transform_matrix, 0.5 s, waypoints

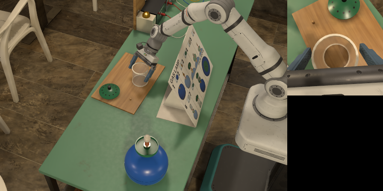R 703 -8 75, 27 50 -82, 88 -47 0, 110. Base. Camera 227 1174 1414, 23 -60 -76, -93 -37 1
matrix: 0.389 0.882 0.268 0.703 0.725 -0.472 0.501 -0.008 0.568 -0.001 -0.823 0.075; gripper: 0.110
base: 0.000 0.000 0.000

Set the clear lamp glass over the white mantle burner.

matrix: 0.389 0.881 0.267 0.702 0.730 -0.472 0.495 -0.008 0.562 0.002 -0.827 0.075; gripper: 0.076
